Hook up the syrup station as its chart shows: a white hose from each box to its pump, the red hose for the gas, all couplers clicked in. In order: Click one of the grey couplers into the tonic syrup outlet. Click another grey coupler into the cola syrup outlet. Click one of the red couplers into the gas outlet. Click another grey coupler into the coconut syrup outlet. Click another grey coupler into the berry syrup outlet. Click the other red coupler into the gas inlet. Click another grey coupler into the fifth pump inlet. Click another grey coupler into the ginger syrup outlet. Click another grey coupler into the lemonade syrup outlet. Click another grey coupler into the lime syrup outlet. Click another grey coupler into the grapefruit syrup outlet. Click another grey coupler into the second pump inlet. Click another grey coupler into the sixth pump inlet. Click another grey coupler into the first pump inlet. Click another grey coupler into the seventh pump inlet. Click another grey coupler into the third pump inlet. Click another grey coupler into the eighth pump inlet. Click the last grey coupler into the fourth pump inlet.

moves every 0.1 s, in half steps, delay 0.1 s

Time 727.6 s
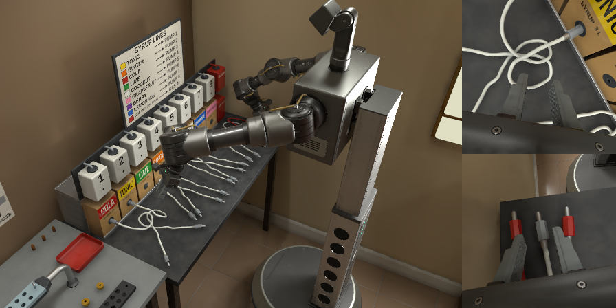C539 R555820703556580479465500406036e553726683 L432799554460590480453499588029e456703521

R497478508501482504500e512450539 L588492564506404489500e514452637
R497476508501480504500e512448539 L589496566503404493500e526462632
R499478506500478502500e506464525 L587500566500404498500e534470632
R499480506500480498500e497478507 L585502570494404499500e545486627
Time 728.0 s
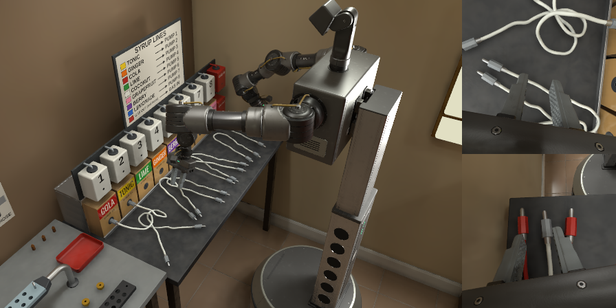C539 R554816704557581486476500403036e555718689 L448798566482592466411499545029e460696545

R499482508499482496500e491488495 L583508571488404500500e552504622
R501484510499484494500 L583512571484406498500e558522617
R502488512499486496500 L581514571481408497500e562538604
R504496514 L579518571481408495500e566546591
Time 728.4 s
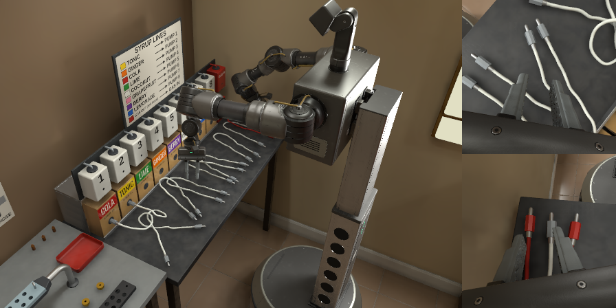C539 R554813706559580492487500401036e553716688 L462799577503590456400500493029e467697562

R504504514500496500500 L580522573483408492500e566556577
R504510512500498500500 L578528577489412492500e555554557
R503512506 L581536581493420493500e548558537
R502512502 L583548585495434497500e551564533
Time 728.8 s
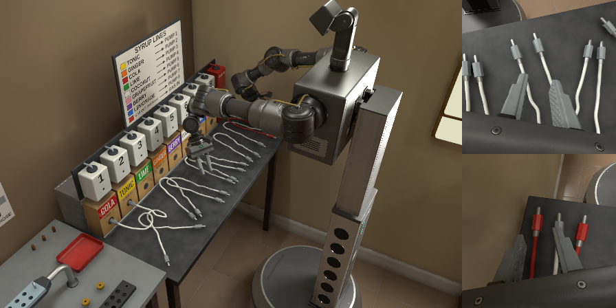C539 R555813709560580494491500400036e553718687 L478804593537584459426500433029e481709579

R502510502 L578556579498454498500
R502510502 L557558560500476500500
R500506502 L534546537
L515526516
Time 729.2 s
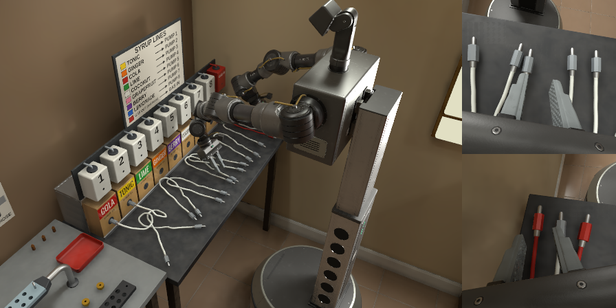C539 R555815709560580495491500400036e552720685 L491814606547583469447499415029e493721586

R498500498 L503510504502500500500
hold
hold
R522514501500500500496
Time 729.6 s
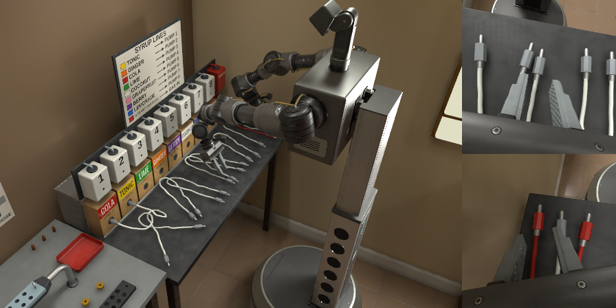C539 R555816709560580495491500400036e552720685 L492816608547583470447500415029e494722586

R543528502
R553536500500502500500
R542536500
R524538500
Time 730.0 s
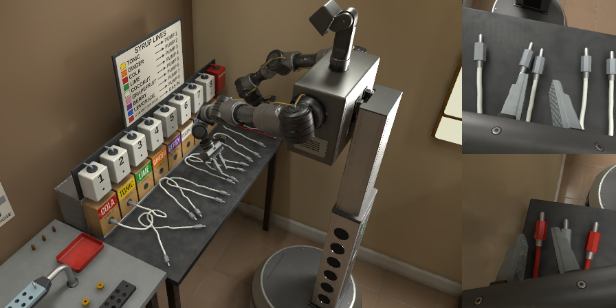C539 R561820709560579494491500400032e557721689 L492816608547583470447500415029e494722586

R510538499
R500530498
R498518500500500502469
R498510502
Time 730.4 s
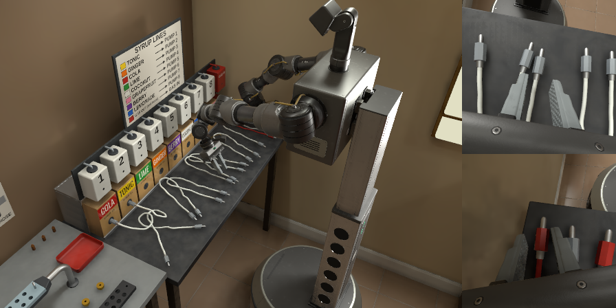C539 R564827709560579494490500400032e558727687 L492816608547583470447500415029e494722586

hold
R502502500
hold
L500500502500502500500
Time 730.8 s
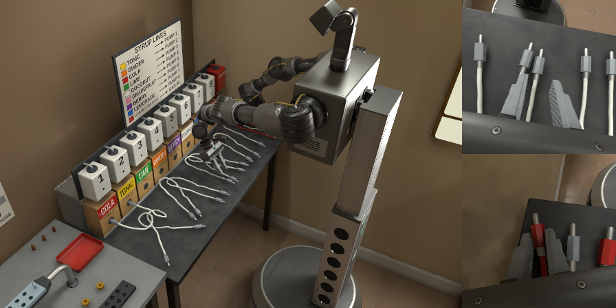C539 R564828709560580494490500400017e558728687 L492816608547583470447500415029e494722586

L500498502500504500500
hold
hold
hold
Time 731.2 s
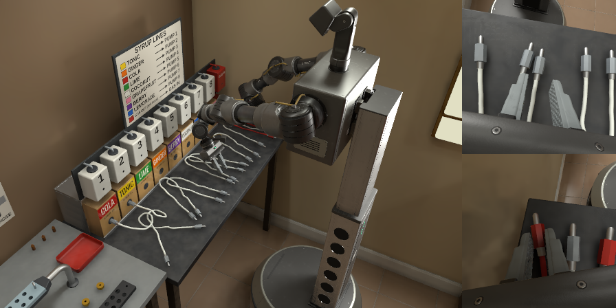C539 R564828709560580494490500400017e558728687 L492816608547583469445500416029e495721587

L500500502500502500500
L500498502
L500498502
hold
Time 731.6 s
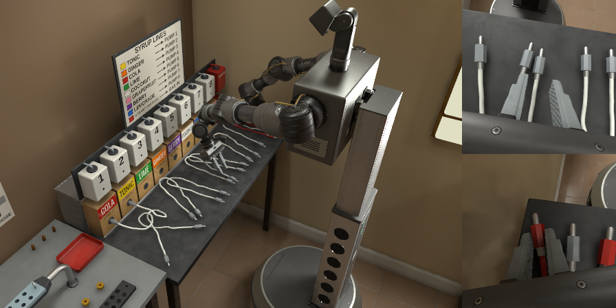C539 R564828709560580494490500400017e558728687 L492816608546583469445500417029e495721587

hold
hold
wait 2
L507514495506498497493
L513526490511496494500
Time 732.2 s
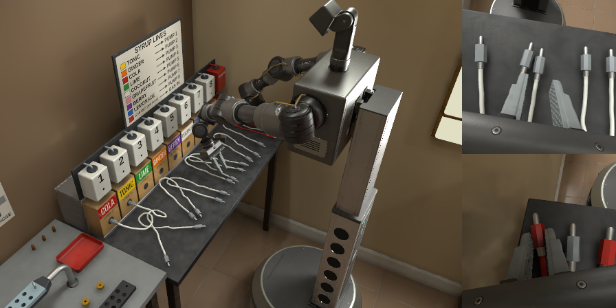C539 R564828709560580494490500400017e558728687 L493816608547583470445501417025e494722586

L512536486513496492500
L510536488511498494500
L507538493508498497500
L506536497
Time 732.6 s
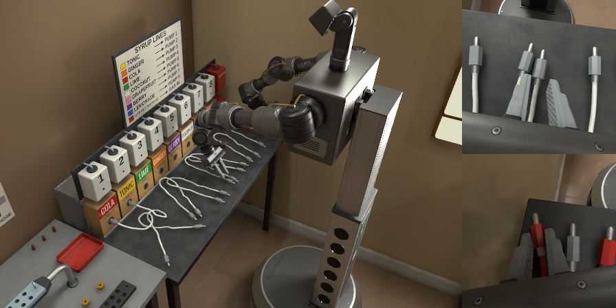C539 R564828709560580494490500400017e558728687 L494822606550583476447509416022e491725581

L500528500
L500518502
L503508510
L508504513
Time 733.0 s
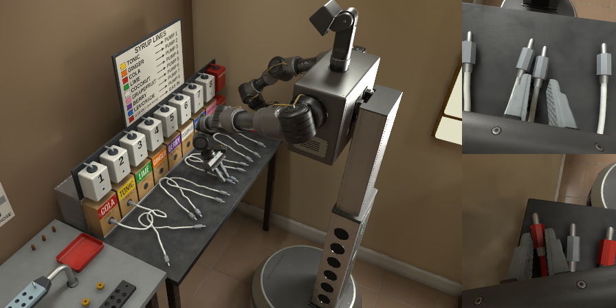C539 R564828709560580494490500400017e558728687 L495827606551583477447509416022e494729582

hold
hold
L499500496
L498500488
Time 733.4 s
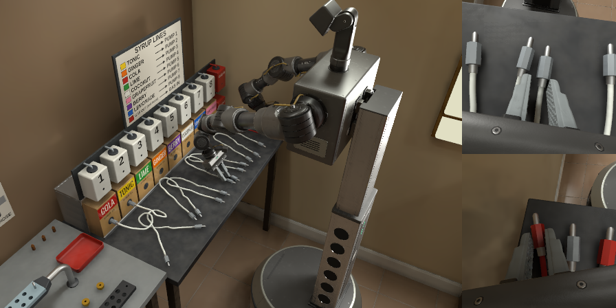C539 R564828709560580494490500400017e558728687 L496827607551583477447509416022e496730583

L504502485
L510502486
L516500487
L517498489
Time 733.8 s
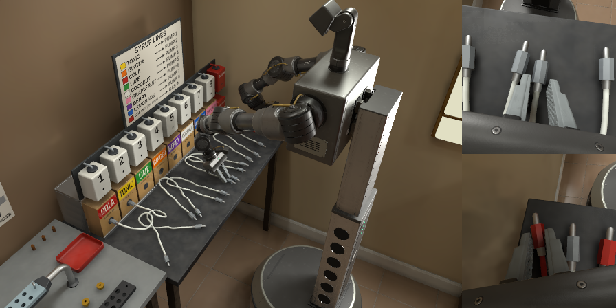C539 R564828709560580494490500400017e558728687 L497828605551583477447509416022e493730581

L515498492
L511500492500500500478
L507500495
hold
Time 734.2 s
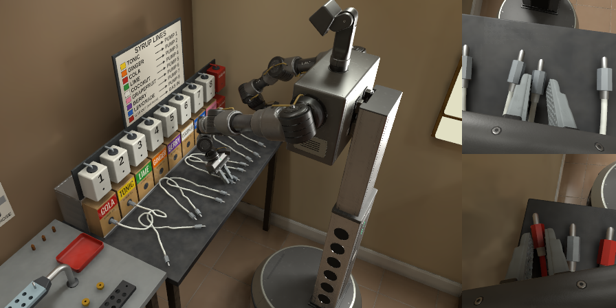C539 R564828709560580494490500400017e558728687 L499827603550583477447509416018e489729577

hold
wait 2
R492478503 L499480508
R485450506 L497454519
R470408513 L488418530
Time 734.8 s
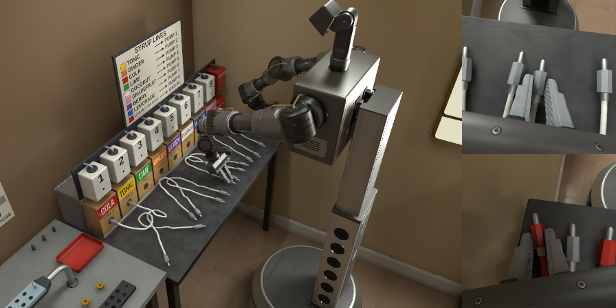C539 R564827709560580494490500400017e558727687 L500827603551583477447509416017e488729576

R463380511 L480392531500504500500e467418511
R458358514 L463380522498518500500e482394529
R462356514e480382517 L449386508498538502500e505390548
R477380509e488392514 L440408493499556510500
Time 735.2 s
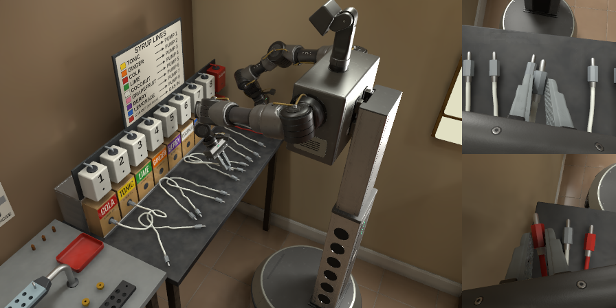C539 R556803712559580495490500400017e556705695 L495806609549583474442509419017e483709581

R497418505498496498500e498416510 L439432487503570518500
R514496496494480501500 L442454480506574525500
R513560492490456503500 L442466480511576531500
R499586492489434506500 L442474480517576532500
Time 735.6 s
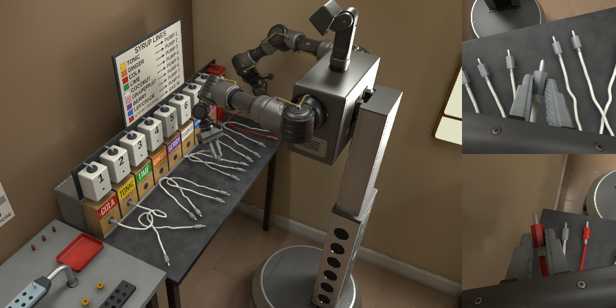C539 R555791713559580496494499400017e556695697 L485795607528588461415503447017e485697585

R475568498492420511500e497522494 L441480484521576529500
R456542502492416517500e507502507 L441484486524574525500e455452454
R450528503491414520500e521496519 L443488494525574521500e454466446
R447518508488414518500e528500524 L449496514525576517500e458492446
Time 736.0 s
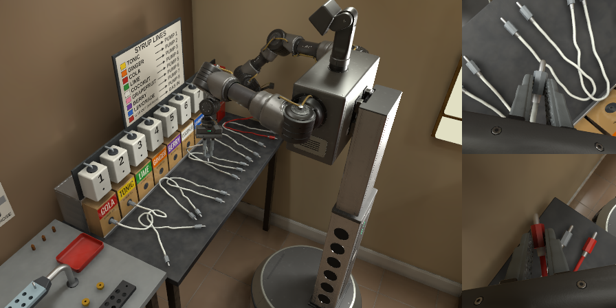C539 R551805712549585520547494412017e557700697 L472790603488595469401487498017e477684577

R443512510488412514500e532506528 L459504534520580511500e463512455
R441510513486414504500e523510517 L474514554513580506500e476530473
R441508513485414496500e507512505 L487518565507582505500e488538488
R443508510489416483500e492518489 L500522567497580505500e508534513
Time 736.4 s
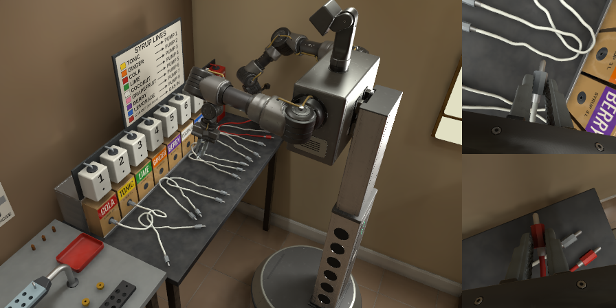C539 R540807714528590534587491451017e561701700 L465791610472596491413479545017e472687571

R445506510495416477500e474518474 L510524565489580506500e519538530
R449508510504416469500 L514526565479578507500e540536549
R449508514511420464500e452524448 L515528562475576512500e550540553
R453510511517420463500e451534443 L515528560472576518500e555544557
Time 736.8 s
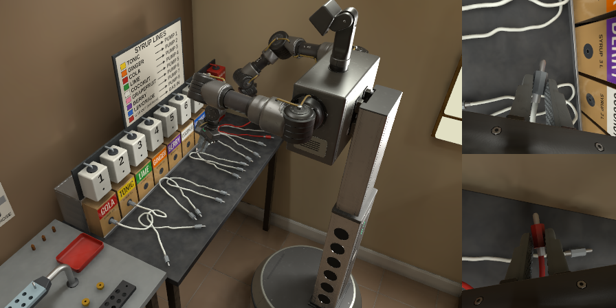C539 R531808716521588543597478497017e556704696 L466795621467594499443481580017e476692576

R453510513523422464500e464542447 L515528558475574522500e552552549
R455512513528422468500e478546459 L514532557477574526500e545560534
R457514512530422471500e496556476 L512538555482576527500e531564516
R455516513531420475500e518554497 L508546555487578524500e514566498
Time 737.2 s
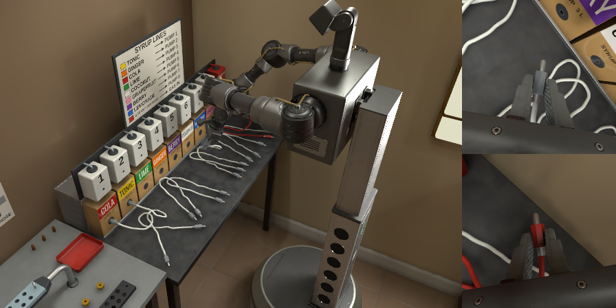C539 R521811719511574566576451542017e549713685 L469802634454589503495494600017e487705586

R450518517530420481500e533546517 L499554561495574519500e501566482
R431522528525426488500e536534525 L473560567500562512500e501562478
R416522537517438493500e531522522 L447558568501546506500e508562483
R419516538510460497500e518518510 L438540558503526504500e515548492
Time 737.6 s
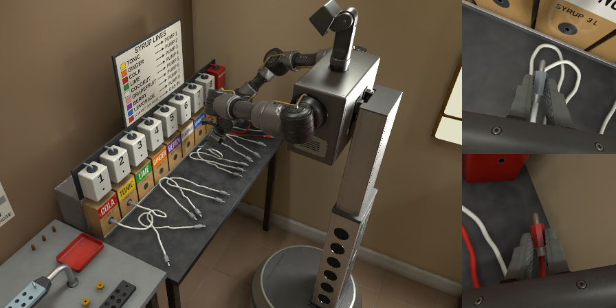C539 R512814721487562577546435560017e553720687 L468810644449584519536500593017e488714584

R432508534e506516497 L443522541502512502500e516536500
R460504520e501512496 L465506523
R483500509 L485502508
hold
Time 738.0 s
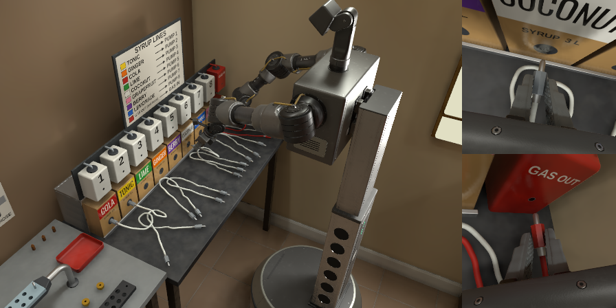C539 R499816728475559576534431564017e555723686 L458816652450583526547501588017e491721584

hold
hold
R491500505500498502500 L492500503
R481500511 L487500506
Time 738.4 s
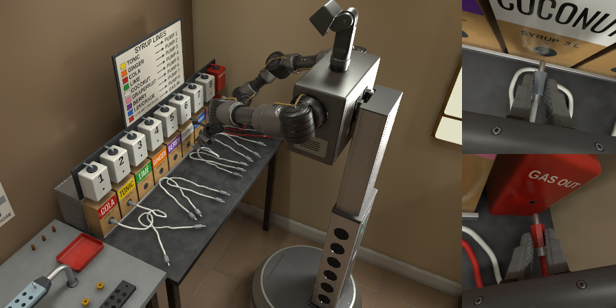C539 R499816728474559576534432565017e555723687 L458816652450583526547500588017e491721584

R477500511500498502500e501510496 L485500508
R481500507e506512497 L487500506
R483500507e506512499 L485498508
R481500509e501510494 L481498511
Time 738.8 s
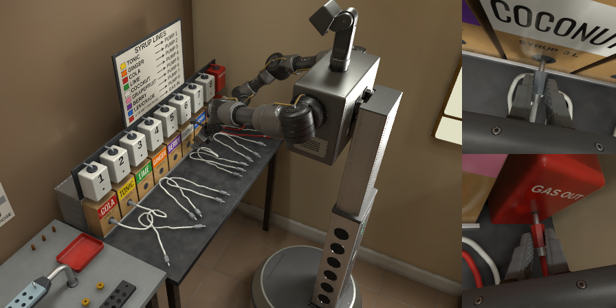C539 R496816730473559576534432565017e555725686 L456816654451583526547500588017e493722585

R478500513 L478500513
R476500514 L474500514e519516503
R480500513 L477500511e514514502
R480502513 L479500511
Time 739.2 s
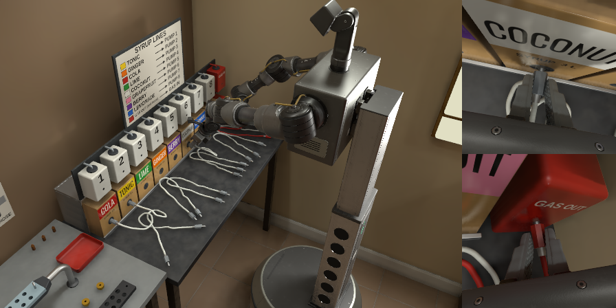C539 R493816731473559576534432565017e555727684 L453816655451584525547500588017e496724586

L479500511
R489502508 L487500508
R497502505 L496500503
R504502499 L504500497
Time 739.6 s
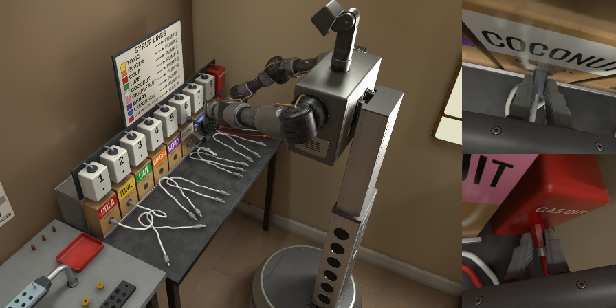C539 R492816731474559576534432565017e554727683 L452816656451584525547500588017e497725587

R506502499 L506500497502500502500
hold
hold
hold
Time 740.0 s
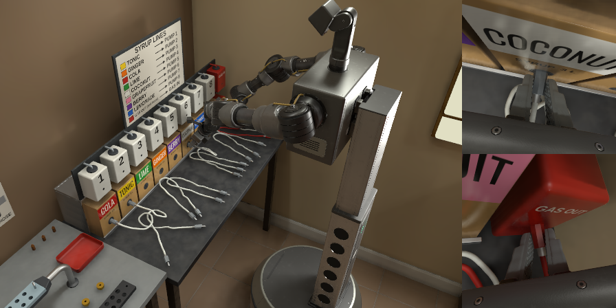C539 R492816731473559576534432565017e555726685 L452816656451583527547500588017e494724585

R504502497500500500514 L504500497500500500515
R504502497500500500512 L503500495500500500512
hold
hold
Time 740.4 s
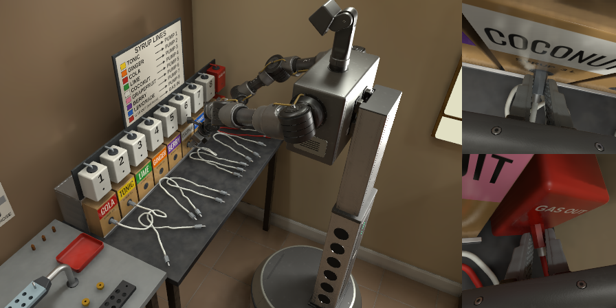C539 R492816731472559576534432565023e555726684 L452816655450583527547499588022e494724585

R500498500 L500498500
hold
L507492495498498498504
L520474483
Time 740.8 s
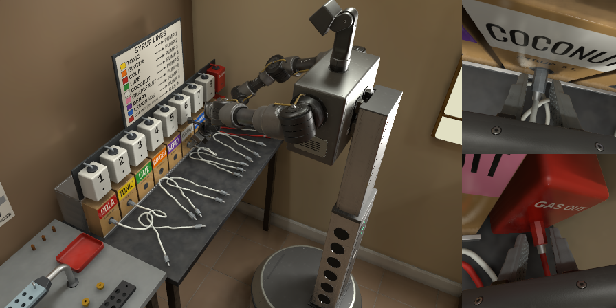C539 R493816731473559576534432565029e555726685 L453816655450583527547500588029e493724584

L537454464500490500500
L554440440500476498500
L561440434499452496500
L550452442497426490500
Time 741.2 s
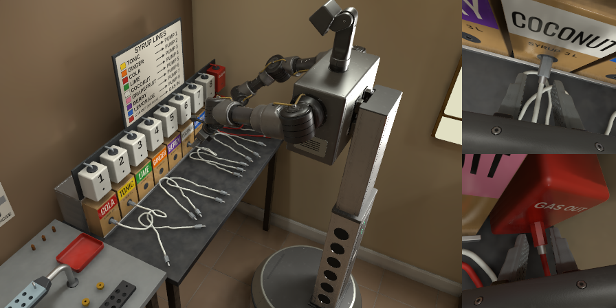C539 R493816731473559576534432565029e555726684 L460807647449583521538499593033e485717580

L542468457498406484500
L537478462499398478500
L539484462502398473500e574482566
L537486462506400473500e563462557
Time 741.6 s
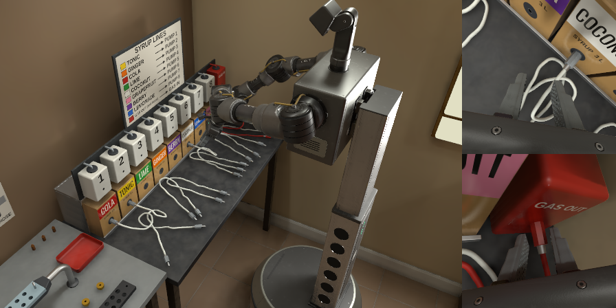C539 R493816731473559576534432565029e555726685 L468801640454589493481498598033e497717590

L535484464511402476500e543454546
L535482466513400480500e513458522
L539484466512398484500e488464504
L539490466509396491500e479474493
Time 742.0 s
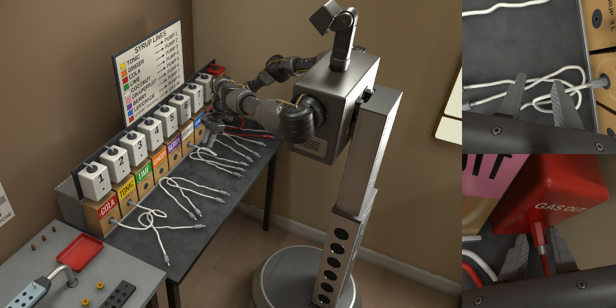C539 R493816731473559576534432565029e555726684 L475798633478595478426499567033e500709595

L542494468503396495500e483480494
L542498470498396498500e496490503
L544502471490398498500e520500513
L543506479485406496500e540508522
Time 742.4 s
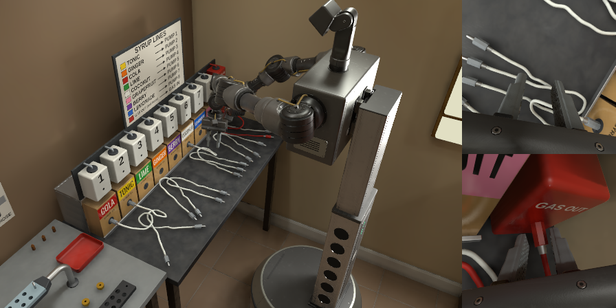C539 R493816731473559576534432565029e555726685 L481798628496596473401500515033e498707594

L543508488483412496500e527492518
L539510490481414493500e507482505
L540514484480410489500e493508495
L540520486482406485500e479526481
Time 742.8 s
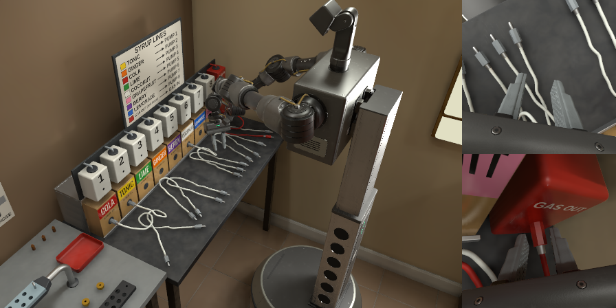C539 R493816731473559576534432565029e555726684 L490799625519592466413500450033e503706597

L543530492485402482500e454536462
L546542497489404483500e428536440
L549552501494408489500e415552416
L541558504499430494500
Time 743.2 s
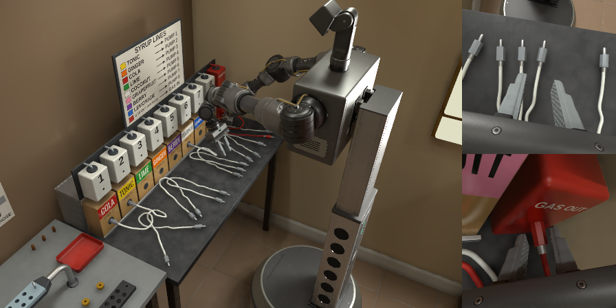C539 R493816731473559576534432565029e555726685 L498806624546586479459500409033e492714588

L527558506502462498500
L517544506502486500500
hold
L503506504
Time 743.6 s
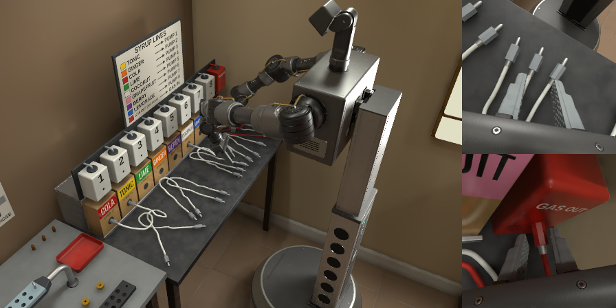C539 R492816731473559576534432565029e555726684 L503815624552585491482500402033e490721583

hold
hold
hold
L522512499500506498500
